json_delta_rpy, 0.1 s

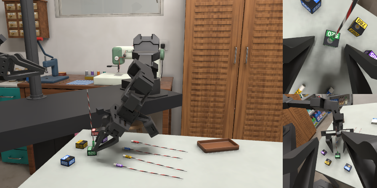R 381 -138 1034, 33 90 -27, 94 -34 0, 37. L 425 -14 829, -35 -47 -81, -83 55 3, 50. Camera 964 -298 1108, -76 61 -23, 63 78 0

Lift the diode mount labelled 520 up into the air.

{"right": {"position": {"x": 0.2, "y": 0.2, "z": 0.2}}, "left": {"position": {"x": -0.9, "y": -1.8, "z": -4.7}, "rotation": {"roll": -0.1, "pitch": 0.1, "yaw": -0.1}}}
